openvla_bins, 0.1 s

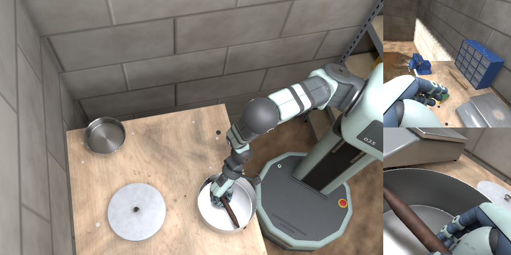R 110 255 1297, 17 71 68, -88 43 -22, 14, tips 12 23 105, 17 49 106, 4 49 105, -11 47 103. L 459 223 822, -89 20 40, -10 -96 27, 81, tips 13 10 103, 18 -89 104, 3 -89 105, -11 -90 102. Camera 1320, 3 -42 -91

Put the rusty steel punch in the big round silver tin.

128 128 128 128 128 128 53 128 126 128 128 130 128 128 130 128 128 129 128 128 128 128 128 128 128 255 128 128 128 128 128 128 128 128 128 128 128 128
